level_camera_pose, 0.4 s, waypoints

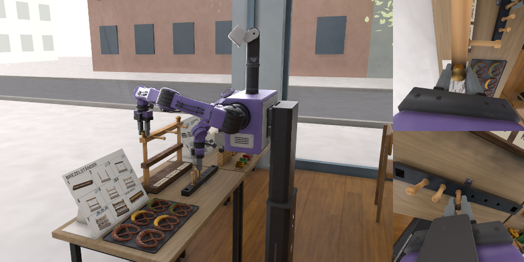R 6 694 1907, -1 100 0, -10 0 100, 17. L -286 462 1816, 0 100 0, 84 0 -54, 33. Base. Camera 792, 0 24 97, 100 1 0
R502673727499600500490500600017 L428616704500600500584500446033 B500500500

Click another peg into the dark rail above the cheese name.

R499664736475595517485479597000 L428616704500600500584500446000
